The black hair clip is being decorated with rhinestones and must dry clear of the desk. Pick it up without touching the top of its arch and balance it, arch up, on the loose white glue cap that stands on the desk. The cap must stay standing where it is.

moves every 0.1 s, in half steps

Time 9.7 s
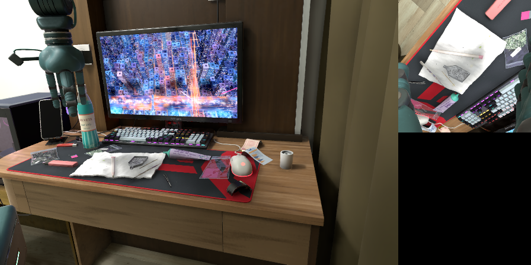C518 R421533417500600500454500589126t500424645i535574647m512574647r488574647l465574647

hold
Ri500503499l500503499
Ri500511495l500511495
Ri500517491l500517491
Ri500521487l500521487
Ri500517489l500517489
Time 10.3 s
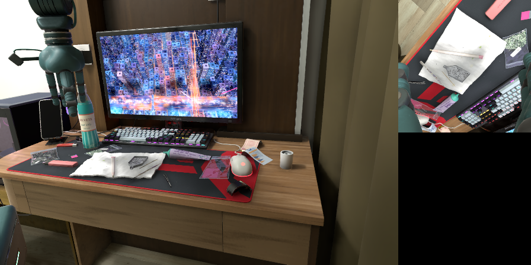C518 R421533417500600500454500589126t500424645i535589639m512574647r488574647l465589639

Ri500511492l500511492
Ri500507494l500507494
Ri500504496l500504496
hold
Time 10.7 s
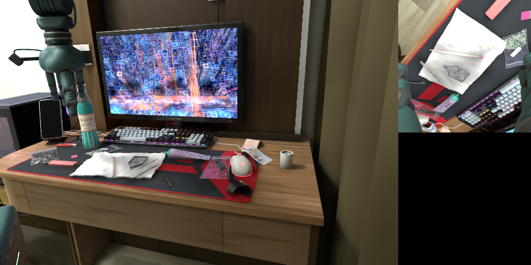C518 R421533417500600500454500589126t500424644i535601630m512574647r488574647l465601630

R507502497500506500500t500504500m500496500r500496500
R518504493500516500500t500507500m500493500r500493500
R539508488500524500500t500510500m500490500r500490500
R561512480500532500500t500510500m500490500r500490500
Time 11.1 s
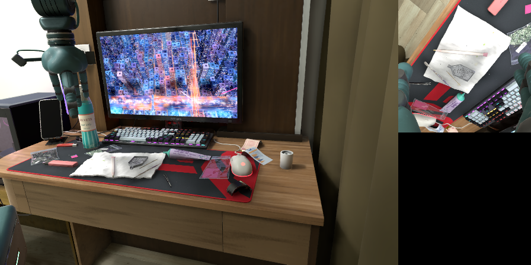C518 R424534415500600500462500592118t500430645i535602629m512566647r488566647l465602629

R583516472500536500500t500510499m500490499r500490499
R599520467500540500500t500508499m500490499r500490499
R607522465500542500500t500507500m500489500r500489500
R610522463500546500500t500506499m500489500r500489500
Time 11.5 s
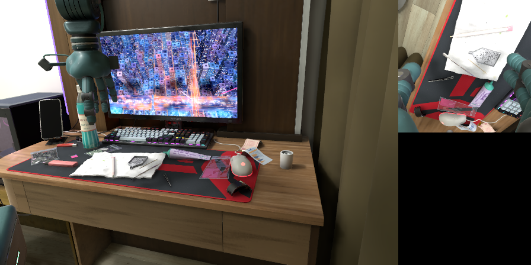C518 R441537410500600500486500599096t500440645i535602629m512554646r488554646l465602629

R610522463500548500500t500507500m500489498r500489498
R610522463500550500500t500508500m500488493r500488493
R612522464500550500500t500509500m500489489r500489489
R612522464500552498500t500510499m500495493r500495493
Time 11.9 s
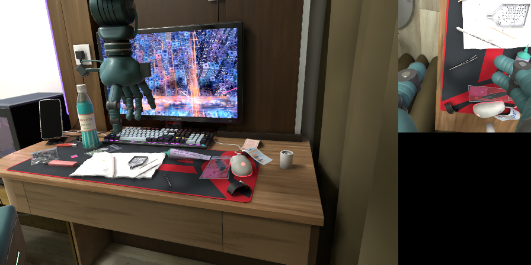C518 R462542403499600500518500598074t500446645i535602629m512538640r488538640l465602629

R610522463498552498500t500511496m500497495r500497495
R608524463498552500500t500511492
R610524463500552500500t500510489
R610524463500552500500t500507497m500498499r500498499
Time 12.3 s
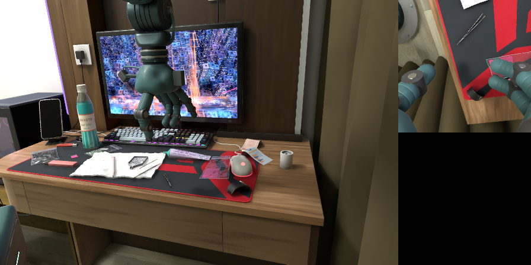C518 R480545397499600500546500589060t500457641i535602629m512535636r488535636l465602629

R610524463500550498500t500507503i500498502m500493498r500493498l500498502
R609528465500548498500t500499500i500501500m500501500r500501500l500501500
R608534463500546498500t500502497i500500501m500501500r500501500l500500501
R605540464500544500500t500506496i500496503m500498500r500498500l500496503
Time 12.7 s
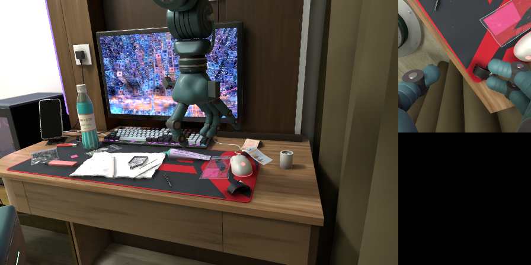C518 R501550390500600500573500569051t500463638i535603629m512532635r488532635l465603629

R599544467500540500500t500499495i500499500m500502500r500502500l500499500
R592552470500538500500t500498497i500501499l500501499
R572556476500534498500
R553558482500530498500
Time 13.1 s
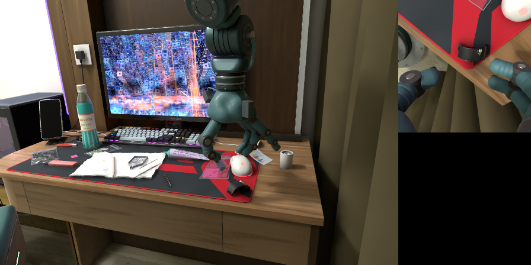C518 R521561383500600500589500545052t500464633i535602629m512534635r488534635l465602629

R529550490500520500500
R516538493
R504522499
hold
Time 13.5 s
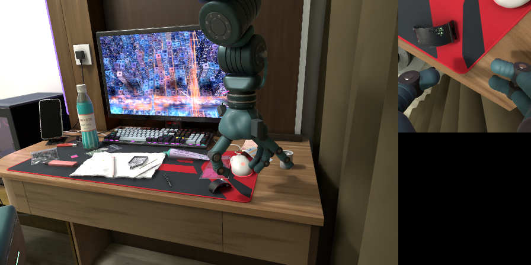C518 R525568382499600500593501536054t500463633i535603629m512535635r488535635l465603629

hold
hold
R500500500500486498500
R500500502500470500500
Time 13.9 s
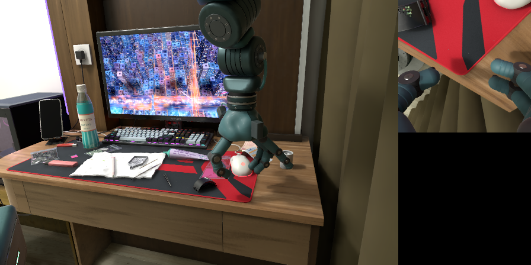C518 R525569382500600500592500539054t500463633i535603629m512535635r488535635l465603629

R498500502498456500500
R496500501498450500500
R494500501500444500500
R494500501500440500500
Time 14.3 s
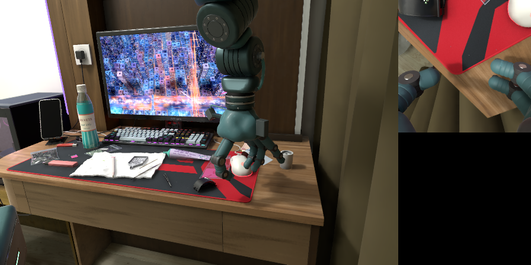C518 R524569382500600500576500565054t500463633i535603629m512535635r488535635l465603629

R493502503500434500500
R491502504500430500500
R489502504500426500500
R487502503500424500500
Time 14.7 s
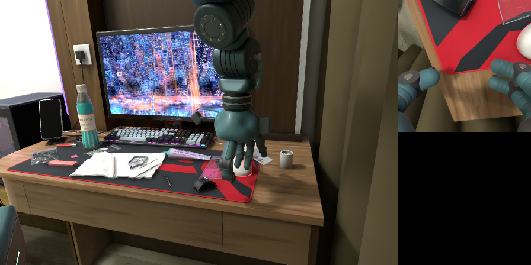C518 R522569383500600500540500592054t500463633i535603629m512535635r488535635l465603629

R485502503500422500500
R485502503500420500500
R483502505498418500500
R483502505498416500500
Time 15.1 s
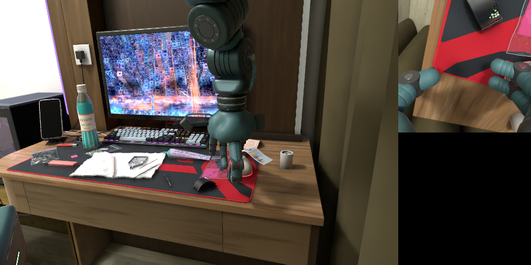C518 R520569383500600500489500599054t500463633i535603629m512535635r488535635l465603629

R482502507500414500500
R483502505500416500500
R483502505500416500500
R483502505500416500500
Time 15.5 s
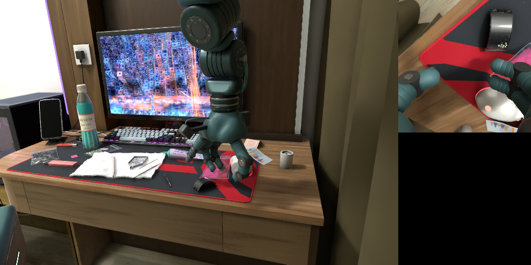C518 R516570384501600500438501579054t500463633i535603629m512535635r488535635l465603629

R485502505500416502500
R485502505500416502500
R487502503498420500500
R489502504500422500500
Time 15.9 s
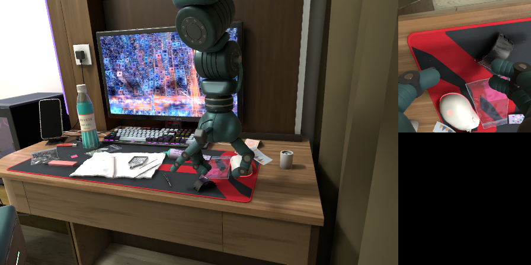C518 R513570385500600500406500535054t500463633i535603629m512535635r488535635l465603629

R489502502500426500500
R491502502500430500500
R489502502500434500500
R491502502500440500500
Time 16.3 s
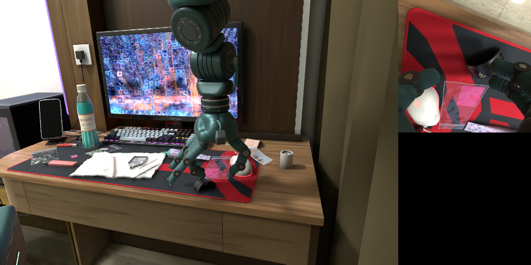C518 R512571386501600500401501489054t500463633i535603629m512535635r488535635l465603629

R493500503500444500500
R495500503500448500500
R495500503500458500500
R496502501500468500500
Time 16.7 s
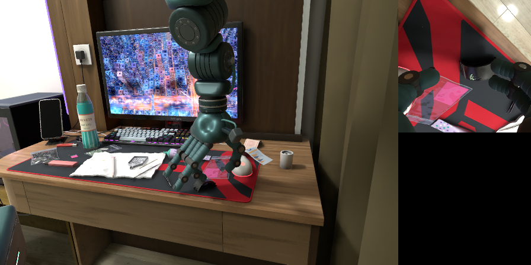C518 R510571386500600500410500456054t500463633i535603629m512535635r488535635l465603629

R496502501500482500500
R498500500500492500500
hold
hold
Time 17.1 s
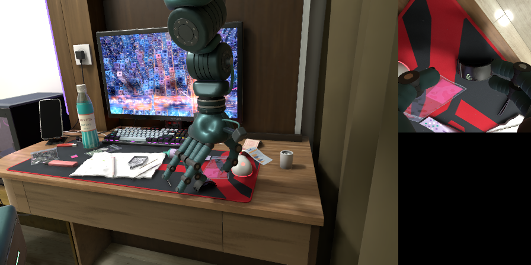C518 R510571386500600500414500449054t500463633i535603629m512535635r488535635l465603629

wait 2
R496502501
R493504503
R489504504
R489504504
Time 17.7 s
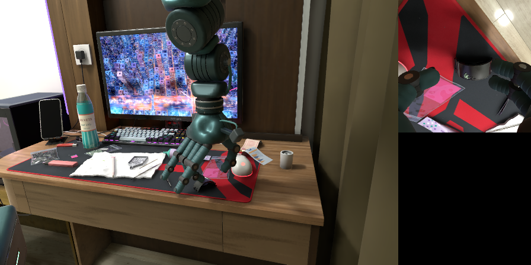C518 R508571387500600500414500449054t500463633i535603629m512535635r488535635l465603629

R487504503
R489506504
R489506504
R489506504
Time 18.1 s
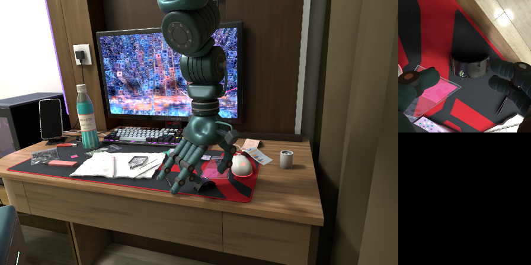C518 R507572387500600500414500449054t500463633i535603629m512535635r488535635l465603629

R489506502
R489506502500498500500
R491508502
R493508503
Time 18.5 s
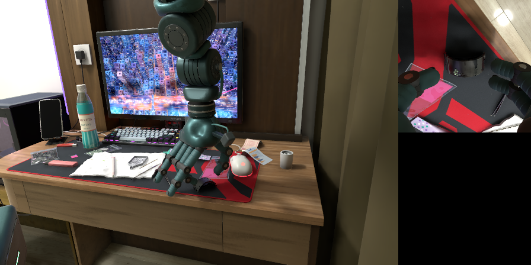C518 R504574388500600500414500448054t500463633i535603629m512535635r488535635l465603629

R496510501
R498512502
R500514500
R500514500
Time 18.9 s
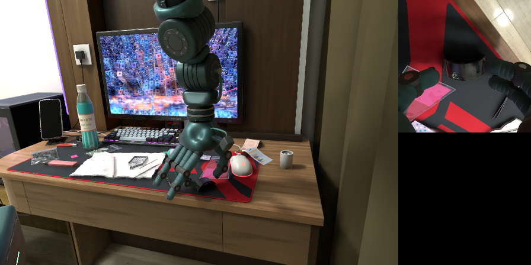C518 R504576388500600500414500448054t500463633i535603629m512535635r488535635l465603629

R500512500
R500512500
R500512500
R500512500
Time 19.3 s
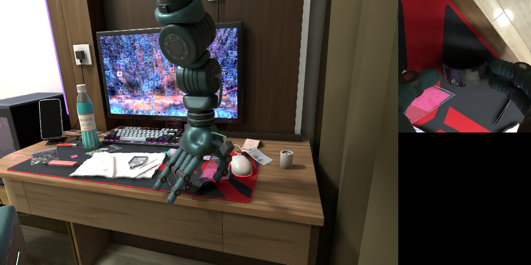C518 R504578388500600500414500448054t500463633i535603629m512535635r488535635l465603629

R500510500
R500510500
R500510500
R500508500
R500500500t500499501
Rm500500501r500500501
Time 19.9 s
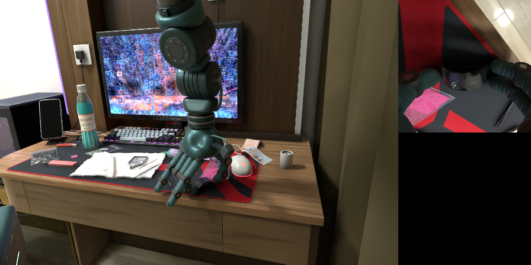C518 R504579388500600500414500448054t500463632i535603629m512535635r488535635l465603629

hold
hold
hold
hold
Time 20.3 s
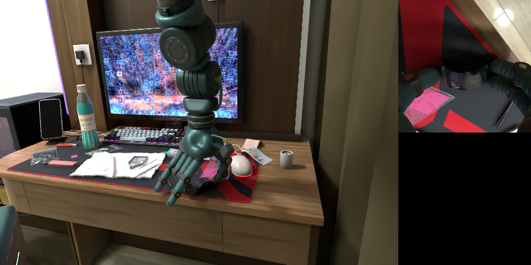C518 R504579388500600500414500448054t500463633i535603629m512535635r488535635l465603629

Rt500499500
Rt500503496m500497496r500497496
R500504500t500507495m500494495r500494495
R500506500t500510496m500491496r500491496
Rt500499501m500501500r500501500
Rt500501500i500497502m500499499r500500499l500497502
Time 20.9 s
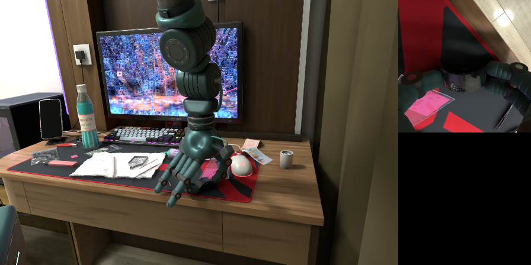C518 R504580388500600500414500448044t500468629i535603629m512530631r488530631l465603629

Rt500503499i500494505m500498498r500498498l500494505
Ri500494505m500496498l500494505
Rt500504498i500494505r500497499l500494505
Rt500502498i500494505m500498500r500499500l500494505
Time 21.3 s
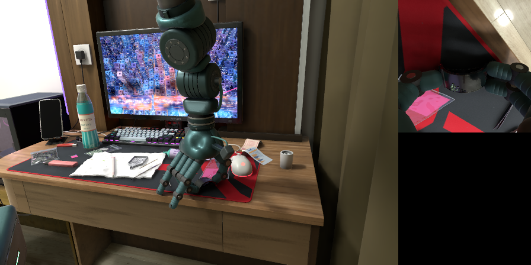C518 R504580388500600500414500448044t500467629i535596634m512530630r488530630l465596634

Ri500493505l500493505
hold
Rt500504499i500497502m500496500r500497500l500497502
R500494500i500497501l500496502
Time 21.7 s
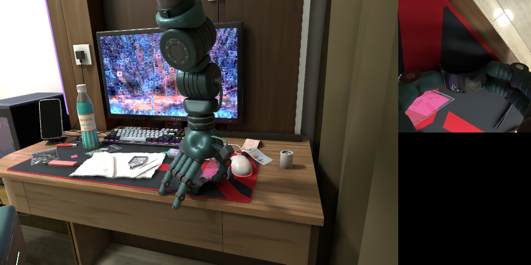C518 R504580388500600500414500448044t500467628i535590639m512530631r488530630l465592637

R500486500500502500500i500497501
R500472500500506500500i500497502m500497499r500497499l500495503
R502460500500514500500t500505499i500498502m500497499r500496499l500496502
R507444504500526500500i500496503l500495503
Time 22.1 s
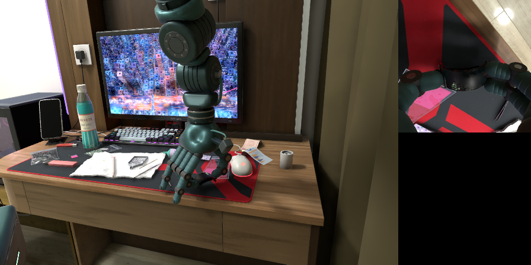C518 R504577388500600500413500450043t500468628i535587640m512529631r488529631l465588640

R517434508500540500500l500495503
R539430518500552500500i500498501l500496503
R564436527500562500500
R590456539500566500500
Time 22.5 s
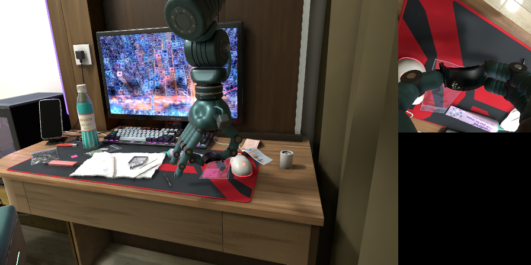C518 R511563391500600500402500481043t500468629i535584643m512529631r488529631l465583643

R605478544500570500500t500504499i500499500l500499500
R613494547498572500500l500500499
R612500549500574500500i500498501
R614502550500572500500
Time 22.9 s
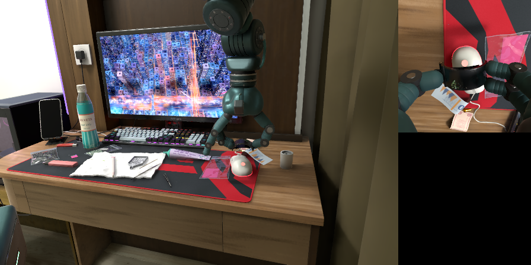C518 R531560400500600499404500527043t500467629i535583643m512529631r488529631l465582643

R615504548500570500500
R609506547500566500500
R599512543500560498500
R581520535500552498500
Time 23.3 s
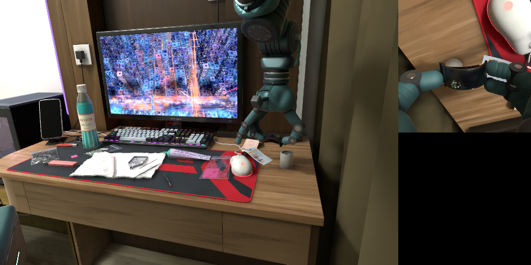C518 R551561408499600499425500566044t500467629i535582643m512529631r488529631l465582642

R563526529500544498500
R541528519502528498500
R522524511
R509514504
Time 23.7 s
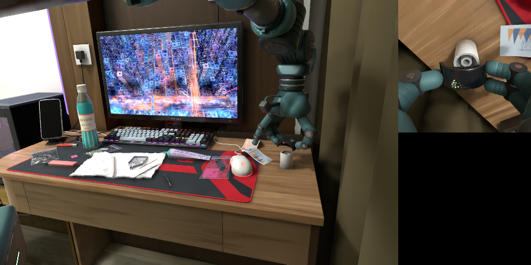C518 R560566412499600500440500580044t500467629i535582643m512529631r488529631l465582642

hold
R502502500500500500500
R500500500
hold
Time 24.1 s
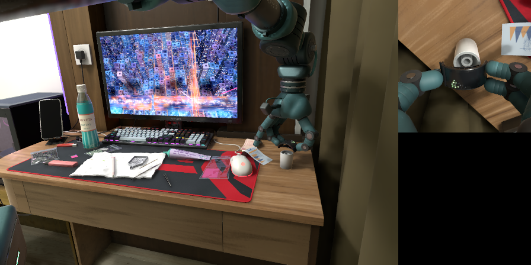C518 R561567413499600500440500580044t500467629i535582643m512529631r488529631l465582642

R500502502500500502500
R499506504500500508500
R499510504502500513500
R499510504502500513500
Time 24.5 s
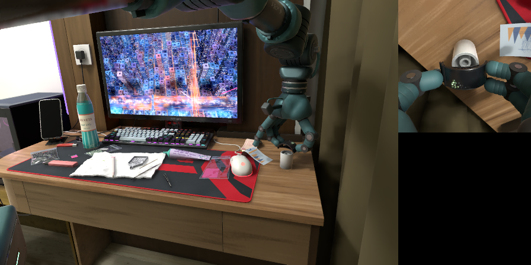C518 R561568413495600500440497580044t500467629i535582643m512529631r488529631l465582642

R498510502
R500510500
R500510500
R500512500
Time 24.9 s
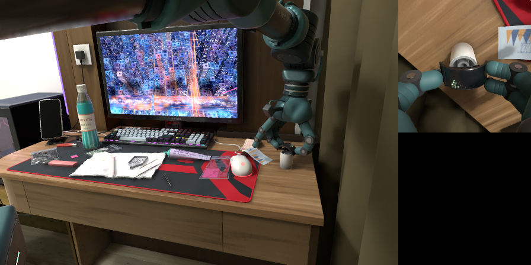C518 R560570414492600500440495580044t500467629i535582643m512529631r488529631l465582642

R500510500
R500508500
R500506500
R500500500
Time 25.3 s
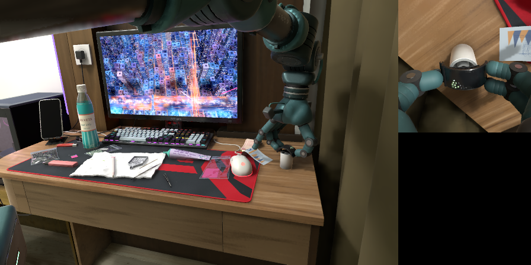C518 R560571414492600500440495580044t500467629i535582643m512529631r488529631l465582642

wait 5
Rt500502499m500498499r500498499
Rt500499500m500499500r500499500
Rt500499501m500501500r500501500
hold
Rt500499502m500502500r500502500
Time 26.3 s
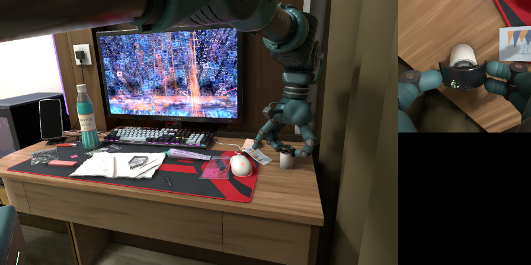C518 R560571414492600500440495580045t500466630i535582643m512529631r488530631l465582642

Rt500497504i500505497m500505502r500505503l500505498
Rt500493509i500513492m500507507r500507507l500512493
Rt500491510i500513492m500509510r500506509l500515491
Rt500494507i500513491m500507508r500504507l500513491
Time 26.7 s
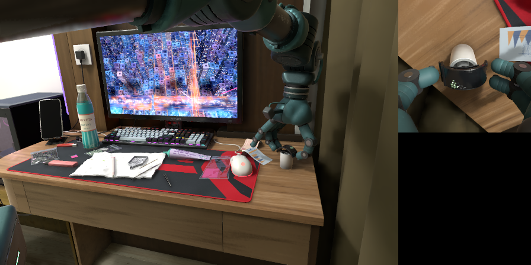C518 R560571414492600500440495580058t500460637i535592638m512537637r488537637l465593637

Rt500497503i500510493r500504505l500509493
Rt500497501i500507494
Rt500500499l500503497
Ri500502498l500503497
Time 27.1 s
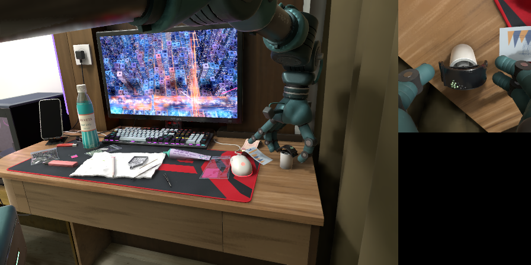C518 R560571414492600500440495580067t500455641i535599632m512541641r488541642l465600632

hold
R500496500l500504496
R500488500
R500474500i500504496
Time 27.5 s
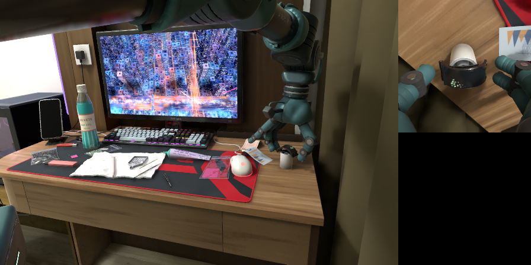C518 R560570414492600500440495580066t500457640i535600632m512541641r488541642l465600631

R500458500
R500440500500500502500
R500424500i500503498
R502416500
